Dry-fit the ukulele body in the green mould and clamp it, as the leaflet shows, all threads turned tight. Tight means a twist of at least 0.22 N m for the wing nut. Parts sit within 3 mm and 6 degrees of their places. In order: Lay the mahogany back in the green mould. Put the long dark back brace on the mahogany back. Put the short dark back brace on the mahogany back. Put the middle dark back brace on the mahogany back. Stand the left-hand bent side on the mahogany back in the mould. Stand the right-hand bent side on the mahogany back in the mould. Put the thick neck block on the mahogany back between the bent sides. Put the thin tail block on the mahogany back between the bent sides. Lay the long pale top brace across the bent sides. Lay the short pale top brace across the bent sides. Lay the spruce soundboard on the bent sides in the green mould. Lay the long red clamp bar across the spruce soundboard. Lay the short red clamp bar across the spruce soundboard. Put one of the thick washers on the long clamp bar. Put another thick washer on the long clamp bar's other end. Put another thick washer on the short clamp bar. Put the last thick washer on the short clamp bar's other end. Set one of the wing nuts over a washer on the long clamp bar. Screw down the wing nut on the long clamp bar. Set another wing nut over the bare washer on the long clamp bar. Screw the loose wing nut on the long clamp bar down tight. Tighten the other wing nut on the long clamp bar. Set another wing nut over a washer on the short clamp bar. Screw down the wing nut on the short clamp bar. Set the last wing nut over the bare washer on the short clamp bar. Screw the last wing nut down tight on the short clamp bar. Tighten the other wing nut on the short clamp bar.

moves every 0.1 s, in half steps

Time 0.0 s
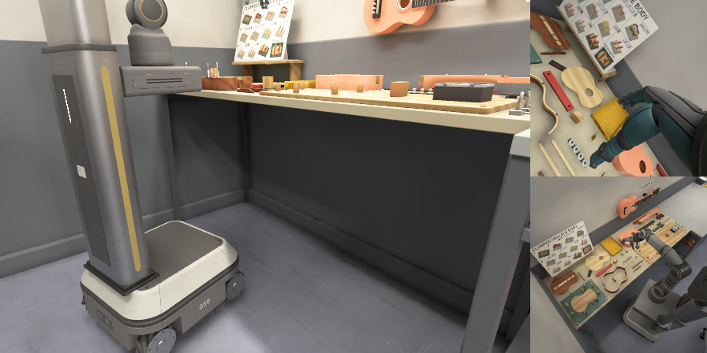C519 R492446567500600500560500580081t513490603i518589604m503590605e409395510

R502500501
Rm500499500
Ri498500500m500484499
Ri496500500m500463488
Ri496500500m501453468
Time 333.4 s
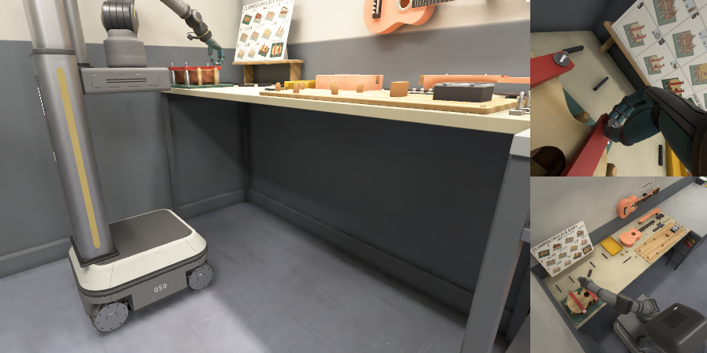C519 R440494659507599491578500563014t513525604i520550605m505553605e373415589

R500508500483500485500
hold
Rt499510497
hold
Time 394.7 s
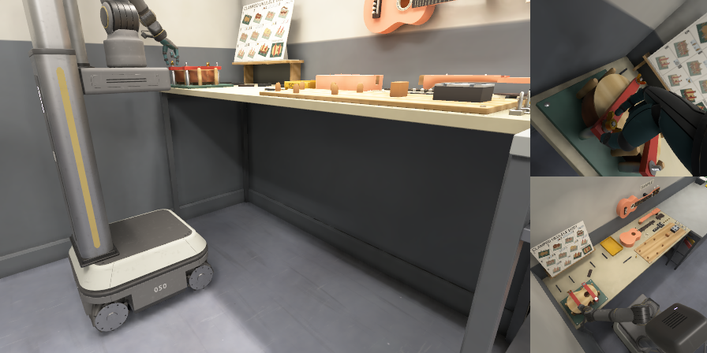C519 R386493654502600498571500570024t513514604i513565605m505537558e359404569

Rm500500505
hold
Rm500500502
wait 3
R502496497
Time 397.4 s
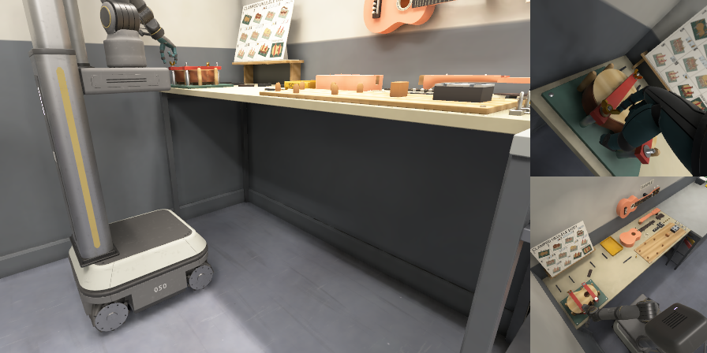C519 R385492648500600500571500571027t513514604i514570605m505537562e361400563

R460500480
R458500500i499495500
R459500517i499493500
R470500533i500492500
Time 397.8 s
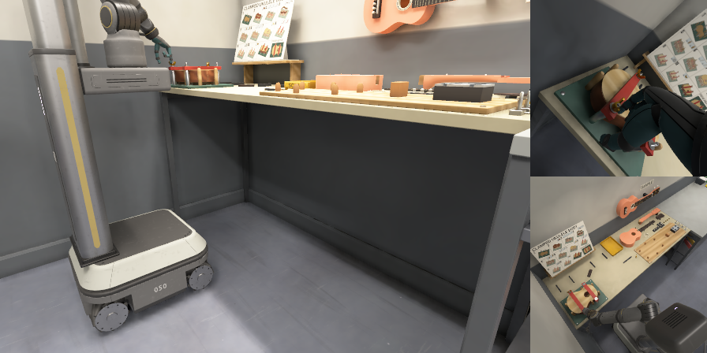C519 R379492647500600500571500570027t513513604i511570605m505537562e360400561

R484500544i502492500
R504500547i502493500
R518500544i502494500
R537500528
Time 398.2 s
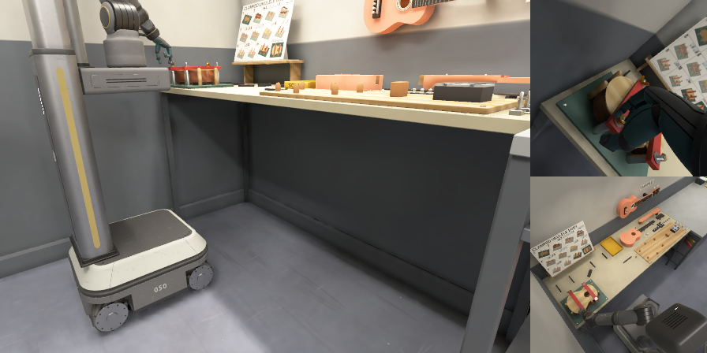C519 R378492653500600500571500570022t513513604i513560605m505537562e357403566

R549500509i501503500
R548500487i500505500
R539500470i500507501
R524500458i499507501
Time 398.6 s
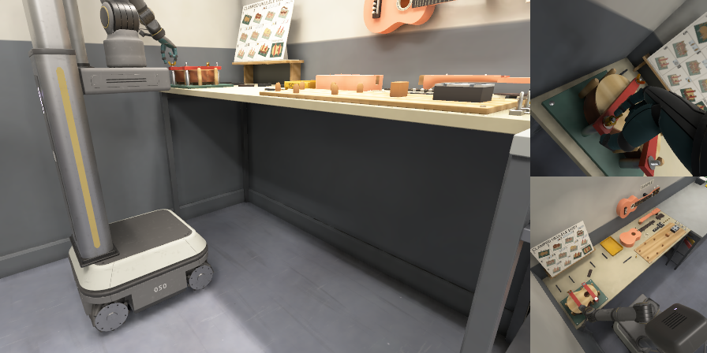C519 R385492652500600500571500571024t513514604i514563605m505537562e360402567

R506500452i499506500
R485502456i499503500
R469500467i499500500
R460500485e485500486
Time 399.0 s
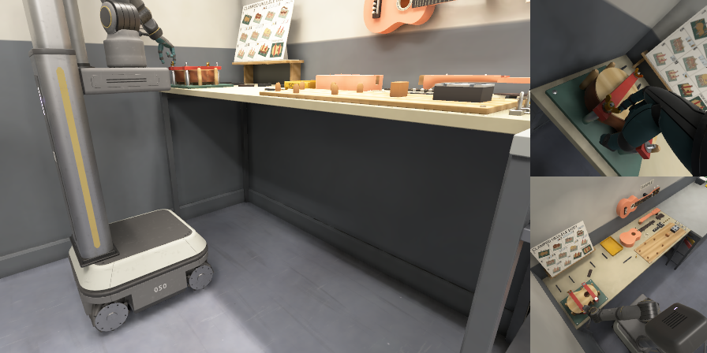C519 R383492646500600500571500570028t513514604i513572606m505537562e361400561

R456500503i499495500
R461500521i500493499
R472500537i501492499
R489500545i502493500
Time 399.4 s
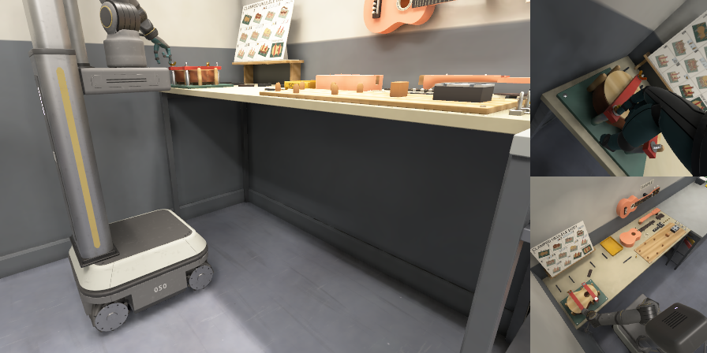C519 R378492648501600500572500570026t513513604i511568605m505537562e358401563

R506500548i502494500
R520500540
R541502525
R549500504i501503501
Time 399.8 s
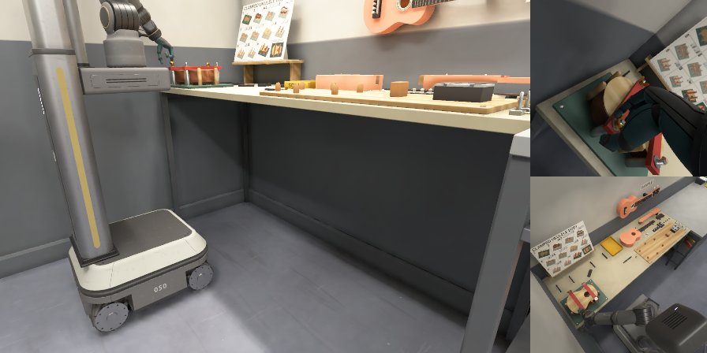C519 R381492654500600500571500570022t513513604i513559604m505537562e357403567

R547500484i500505501
R536500468i500506501
R520500456i499506500
R501500453i499505500
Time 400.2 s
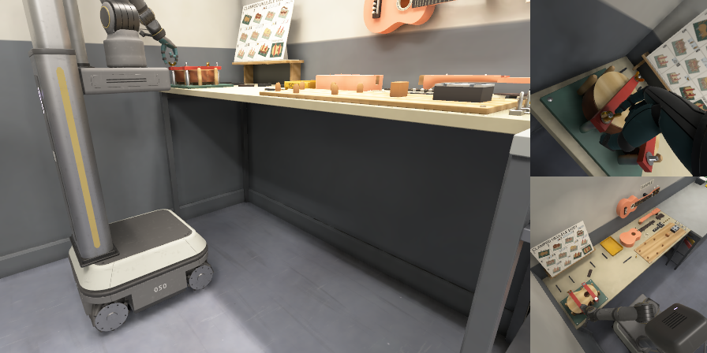C519 R386492650500600500571500571026t513514604i514567605m505537562e360402565

R482500456
R468500471i499499500
R458500488
R458500507i499495500
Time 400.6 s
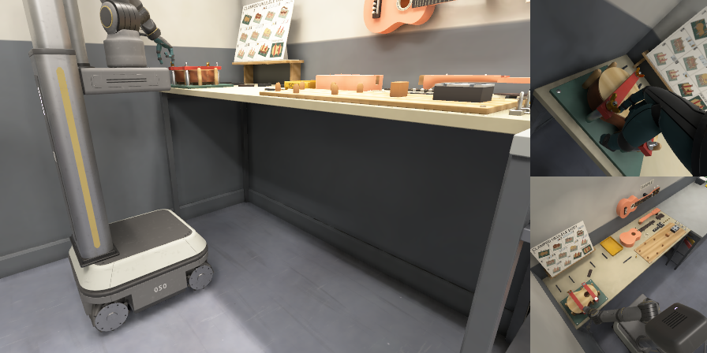C519 R381493645500600500571500570028t513513604i512571605m505537562e360400561

R461500525i500493500
R476500539i501492500
R492500547i502492500
R509500546
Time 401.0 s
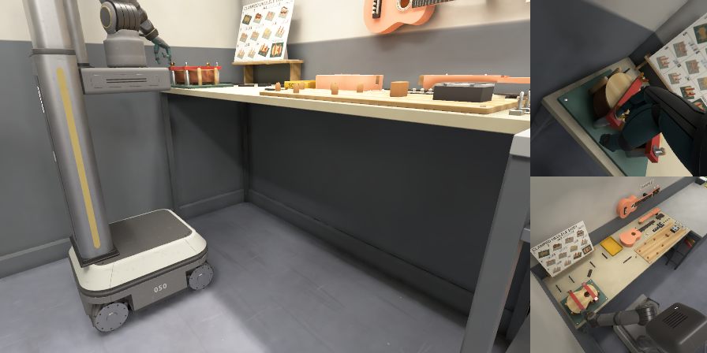C519 R378492651500600500571500570023t513513604i512562605m505537562e357402564

R529502537i502497500
R542502519i501501500
R549500500i501504500
R545500481i500506501
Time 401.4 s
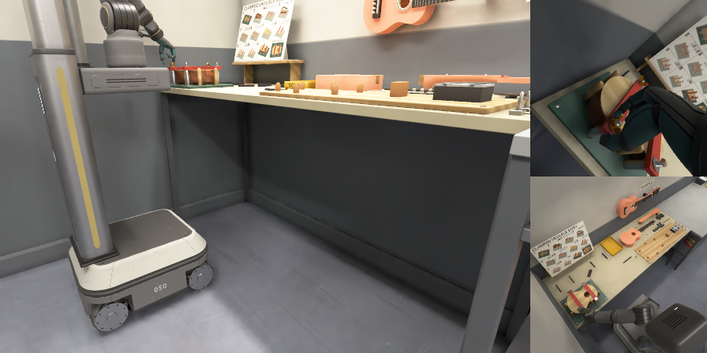C519 R382493654500600500571500571022t513514604i514559605m505537562e358403568

R534500464i499507501
R517500457i499507501
R498500457
R486500466i499502499
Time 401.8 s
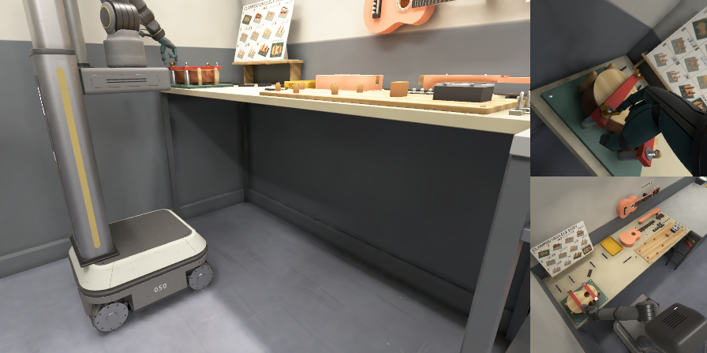C519 R385493648500600500571500571027t513514604i514570606m505537562e360401564

R480500478i498499499
R479500489i498496499
R478498494i499494500
R478498498i500492500
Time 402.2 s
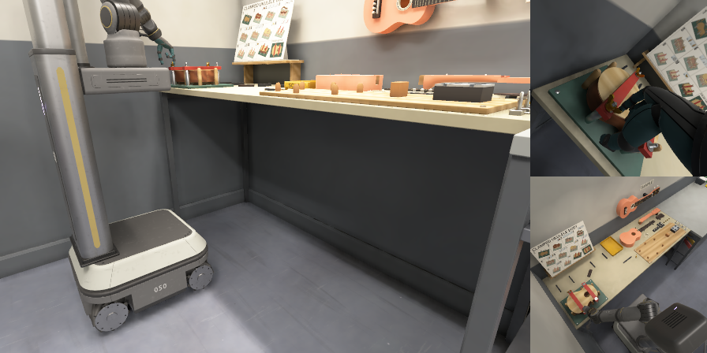C519 R382493646500600500571500570029t513513604i511573605m505537562e360400562

R477498502i501490500
R478498505i502489500
Ri503488500
Ri503487500
